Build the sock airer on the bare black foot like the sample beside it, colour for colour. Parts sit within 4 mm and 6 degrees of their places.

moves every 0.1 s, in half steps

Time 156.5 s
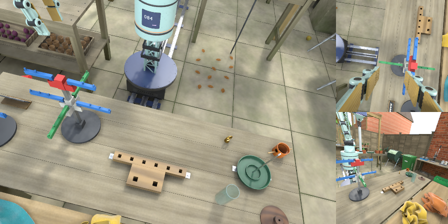C556 R422599390519598494480498402064e455495500

hold
hold
hold
hold
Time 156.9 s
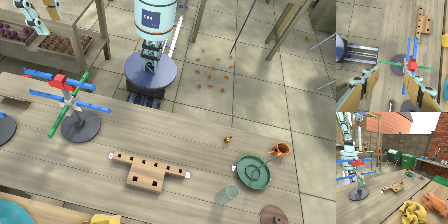C556 R422599390519598494480498402064e455495500

hold
hold
hold
hold
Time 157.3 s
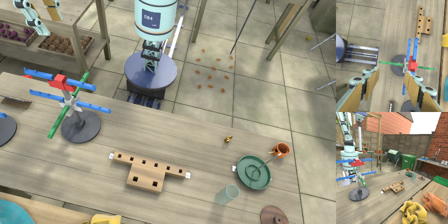C556 R422599390519598494480498402064e455495500

done
